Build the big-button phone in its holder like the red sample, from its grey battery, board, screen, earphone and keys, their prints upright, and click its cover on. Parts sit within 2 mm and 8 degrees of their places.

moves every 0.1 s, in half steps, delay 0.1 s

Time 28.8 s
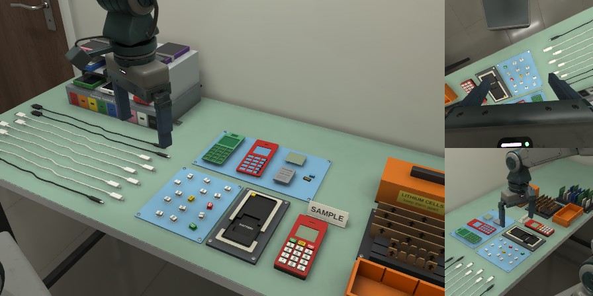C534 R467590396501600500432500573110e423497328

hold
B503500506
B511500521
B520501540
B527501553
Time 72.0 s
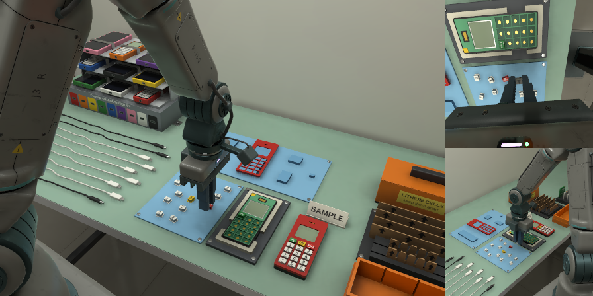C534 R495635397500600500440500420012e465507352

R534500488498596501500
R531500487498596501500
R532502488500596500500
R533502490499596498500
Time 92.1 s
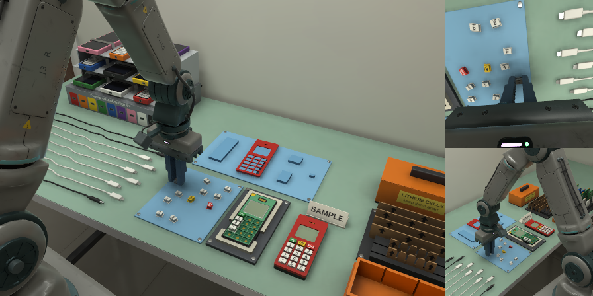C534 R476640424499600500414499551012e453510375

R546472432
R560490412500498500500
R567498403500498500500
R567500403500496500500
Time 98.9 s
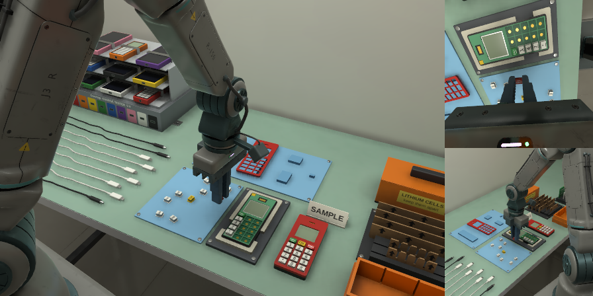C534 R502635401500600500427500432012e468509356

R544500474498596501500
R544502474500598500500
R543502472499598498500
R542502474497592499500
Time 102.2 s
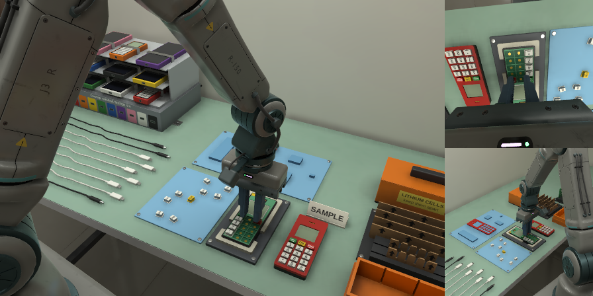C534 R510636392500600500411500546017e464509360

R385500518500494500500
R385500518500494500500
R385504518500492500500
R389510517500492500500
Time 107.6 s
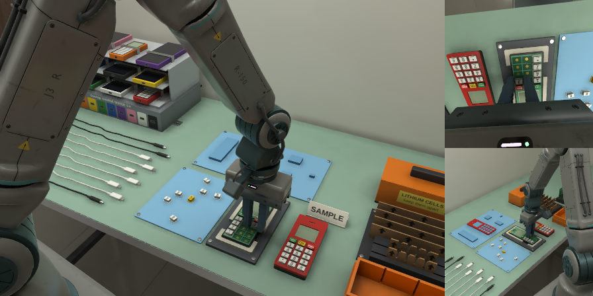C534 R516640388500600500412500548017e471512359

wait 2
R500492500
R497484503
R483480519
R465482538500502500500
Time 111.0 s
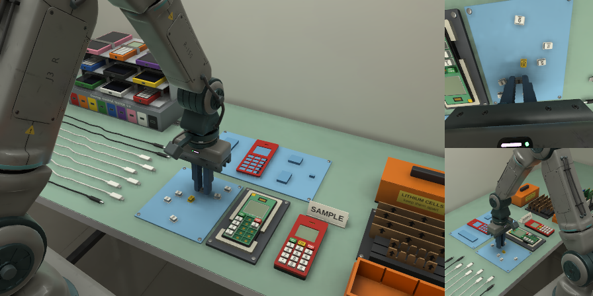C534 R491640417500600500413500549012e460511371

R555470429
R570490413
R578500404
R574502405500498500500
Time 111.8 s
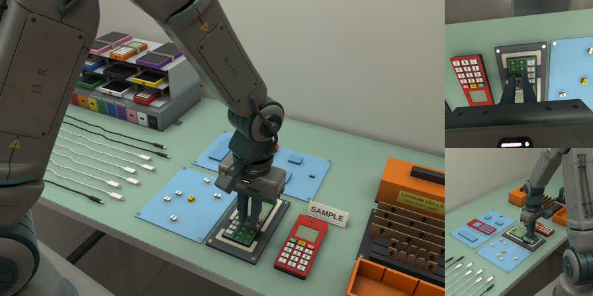C534 R514637386500600500412500548012e468510356

R500500500500500500500
R500500500
hold
hold
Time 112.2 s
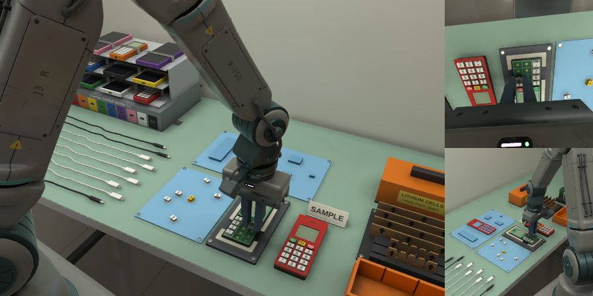C534 R515637385500600500412500548012e468510356

hold
R500506500
R498514501
R498516501
R500512500
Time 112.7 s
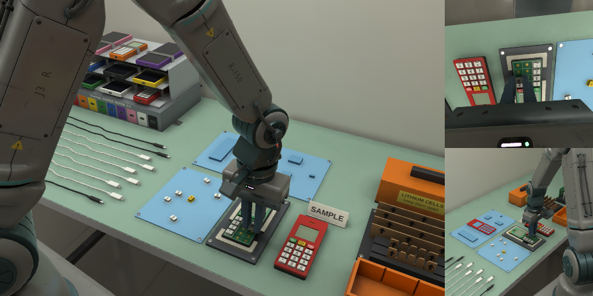C534 R515639385500600500412500548012e470511357

R500506500
hold
hold
R500500500500500500505
hold
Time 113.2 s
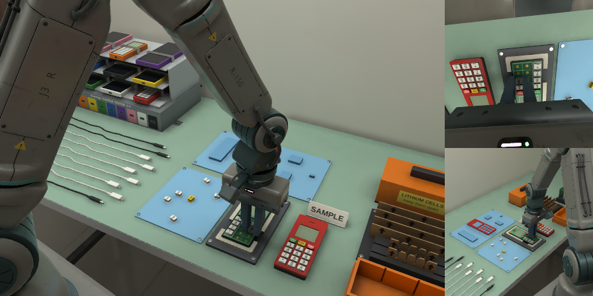C534 R515640385500600500412500548012e470511358

hold
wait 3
R500492500
R496484501
R475480507500504500500
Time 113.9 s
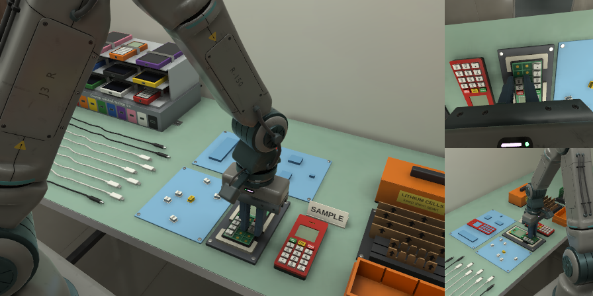C534 R515639385500600500412500548017e469510357

R446484515500508500500
R413490523500514500500
R389496530498518501500
R380504533498520501500
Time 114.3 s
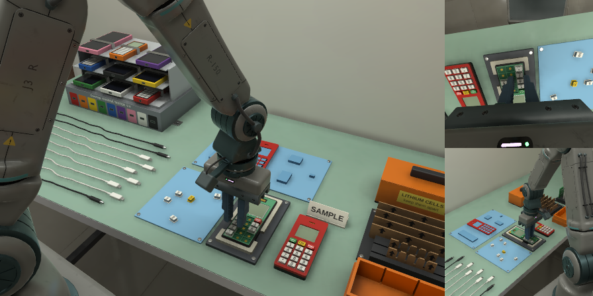C534 R501636389500600500416500555017e458506358

R384512532500520500500
R406520523500516500500
R435524515500510500500
R467516508501506502500
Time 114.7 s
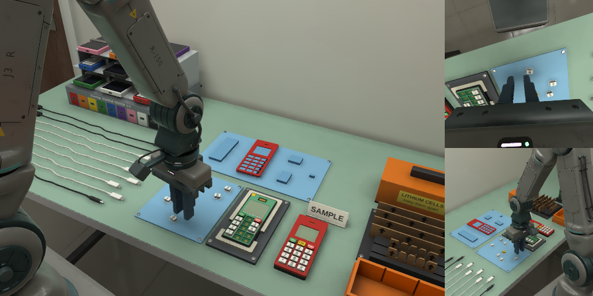C534 R478639395500600500424501565017e450504362

hold
R500500500
hold
hold
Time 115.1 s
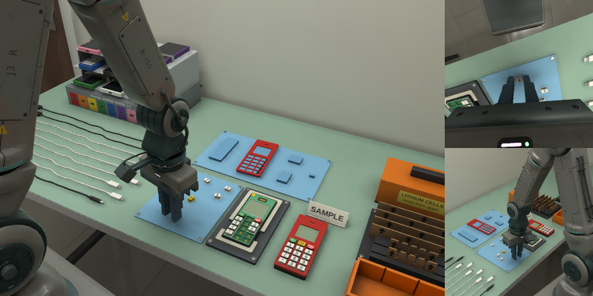C534 R476640396500600500425500566017e450505363

hold
R501506502
R501510502
R501512502
R500510500
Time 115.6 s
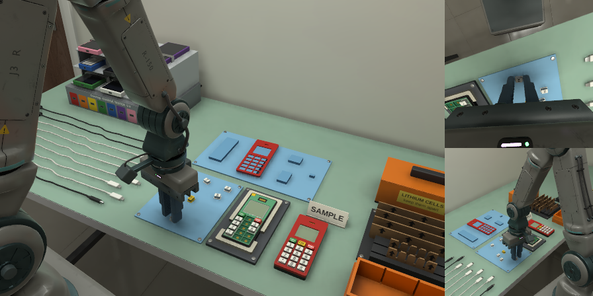C534 R476642397500600500425500566017e451506364

R500506500
hold
hold
R500500500500500500493
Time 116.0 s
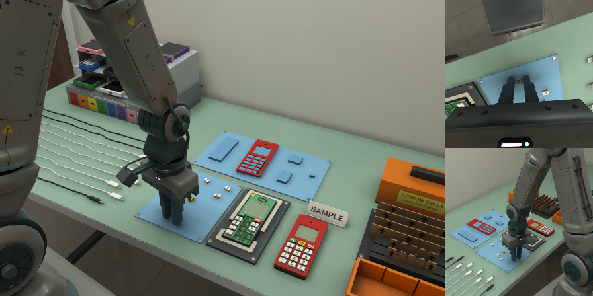C534 R476643397500600500425500566017e452506365

hold
hold
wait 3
R500492500
R506480498
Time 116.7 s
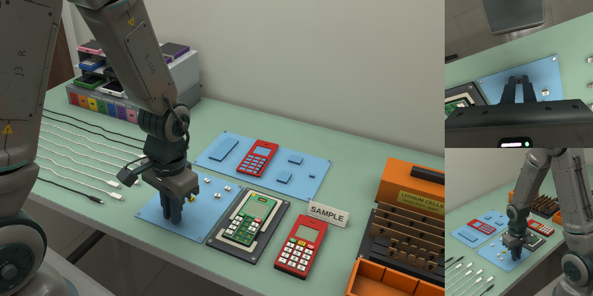C534 R476642397500600500425500566012e452506365

R526464490500496500500
R551456482500492500500
R583470470500486500500
R605490462500482500500
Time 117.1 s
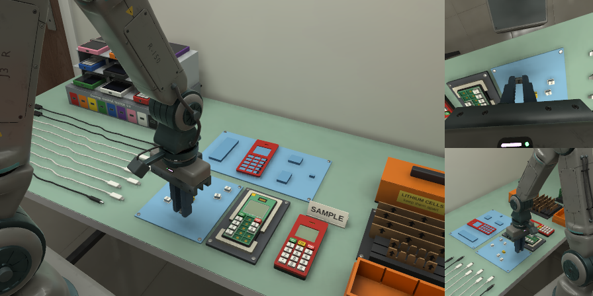C534 R486635393500600500421500561012e452504358

R617500458500480500500
R612502457500480500500
R590508465500484500500
R562514477499488498500
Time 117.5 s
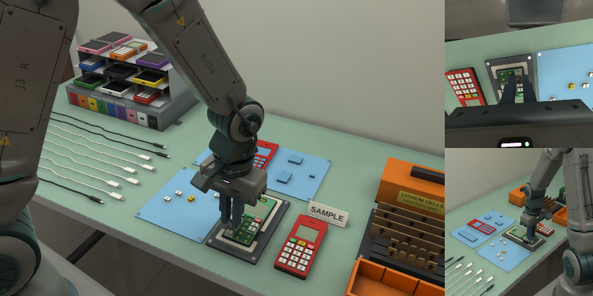C534 R509635384499600500413499550012e464507355

R530510489
hold
R499500498
hold
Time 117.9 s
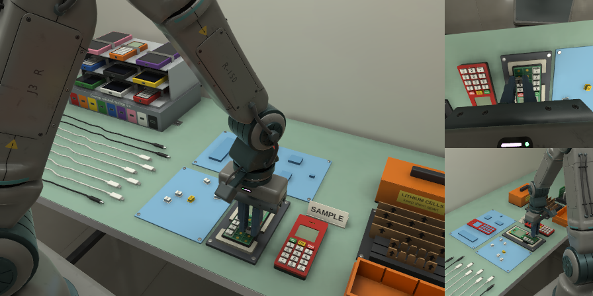C534 R513637382500600500412500548012e467509356

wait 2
R499508503
R499514503
R500514500
R500510500
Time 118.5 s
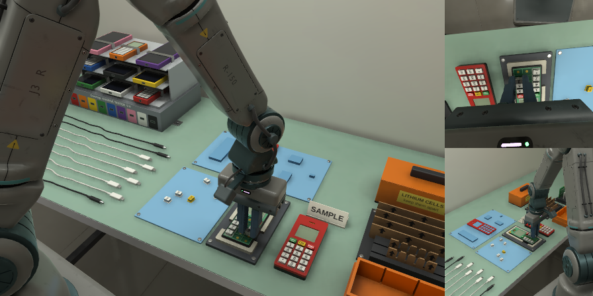C534 R513639382500600500412500548012e468510356

R500506500
hold
hold
R500500500500500500505
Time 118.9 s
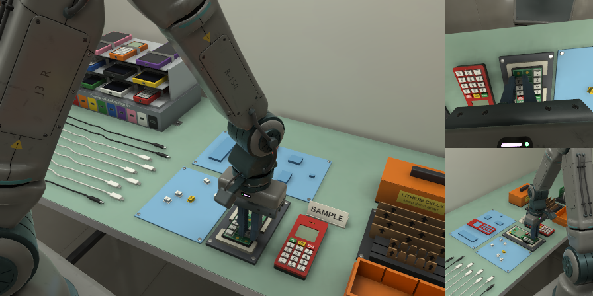C534 R513640382500600500412500548012e469510357

hold
hold
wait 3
R500492500
R496484501
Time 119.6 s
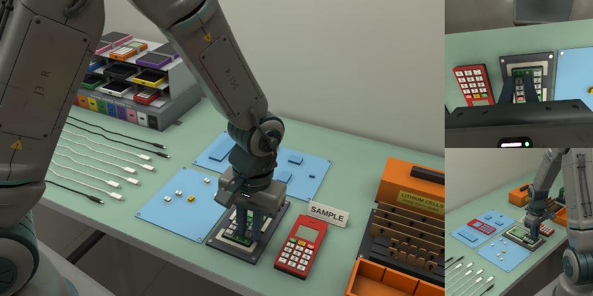C534 R513640382500600500412500548017e468510357

R479482512
R457482528500502500500
R432488546
R413496559500504500500
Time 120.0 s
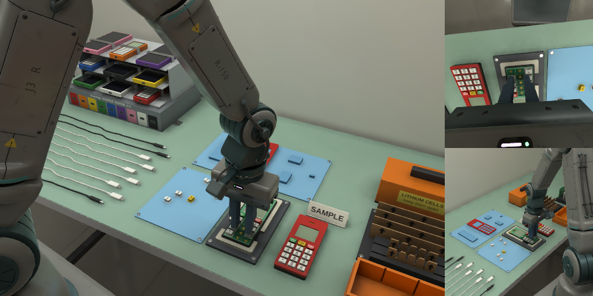C534 R507636387500600500413500549017e462507358

R404500565
R402500563500504500500
R402504563501504502500
R405512562501504502500
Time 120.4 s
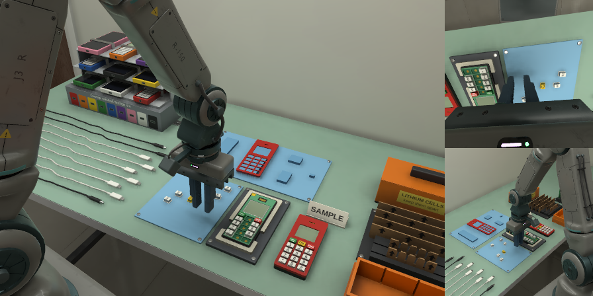C534 R486636401500600500414500551017e452505363

R424522549
R448524534500502500500
R476516517
R493506505
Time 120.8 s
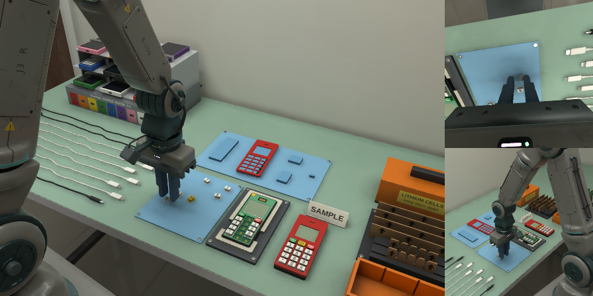C534 R471640410500600500415500553017e449507370

hold
hold
hold
R501504502
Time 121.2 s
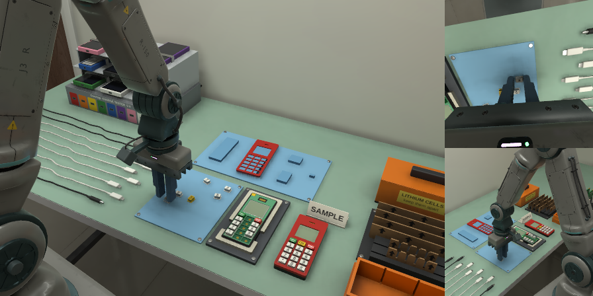C534 R471641410500600500415500553017e450507370

R501508504500502500500
R501512504
R500510500
R500506500
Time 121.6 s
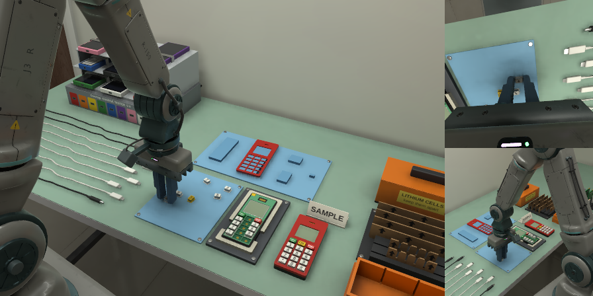C534 R471643411500600500416500554017e451508372

R500502500
R500500500
R500500500500500500493
hold
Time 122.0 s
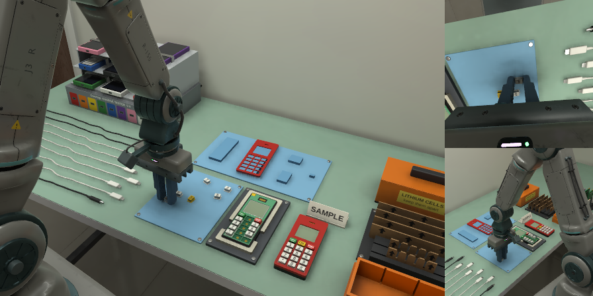C534 R471643411500600500416500553013e451508372

R500500500
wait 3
R500490500
R503480497
R520464484
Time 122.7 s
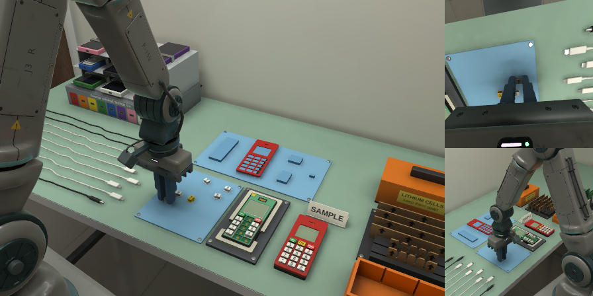C534 R471642411500600500415500553012e450507370

R542456468500498500500
R566470448500496500500
R585490435500496500500
R593500428500496500500
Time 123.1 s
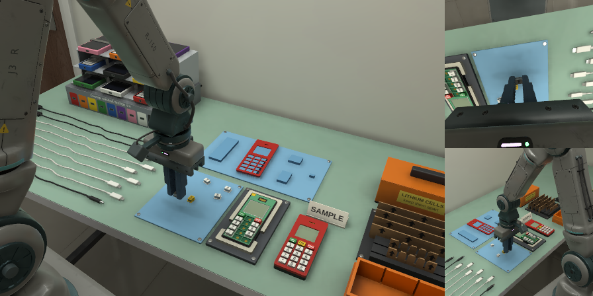C534 R482635402500600500414500552012e452505361

R594502425500496500500
R594502425500496500500
R592502430500494500500
R571506444
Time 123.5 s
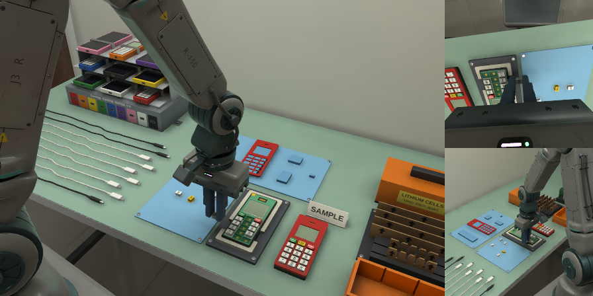C534 R503635386499600500413499549012e461506355

R548512463
R525510482
hold
hold
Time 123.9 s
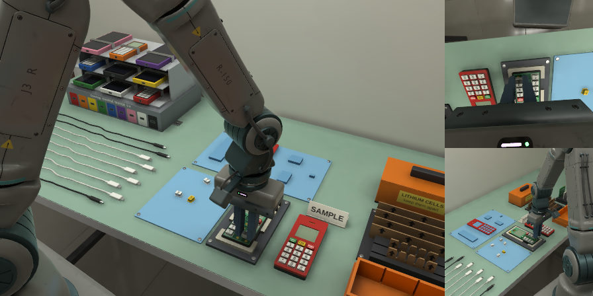C534 R512637379499600500412499548012e466508354

hold
hold
R500508500
R498514501
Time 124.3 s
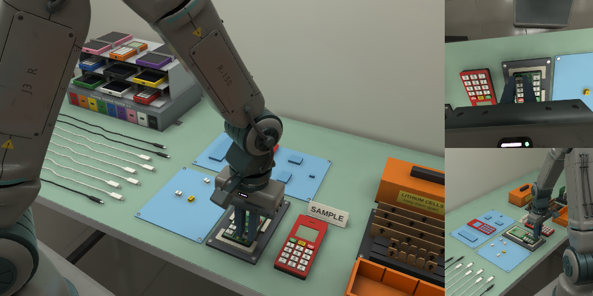C534 R512637379500600500412500548012e466508355

R498514501
R500512500
hold
hold
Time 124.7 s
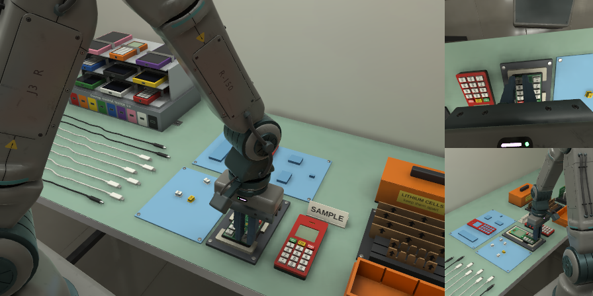C534 R511640379500600500412500548012e468509356

hold
R500500500500498500505
hold
R500500500500500500500
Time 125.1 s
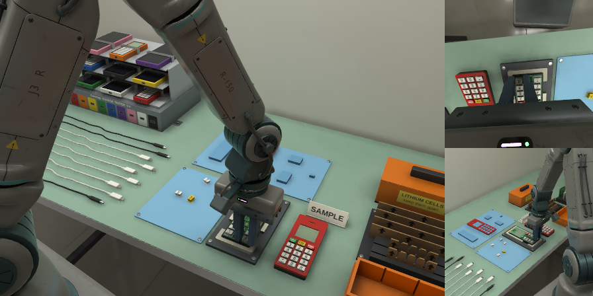C534 R511640379500600500412500547017e468509356

hold
hold
R500492500
R497484503500496500500
R486480516500480500500
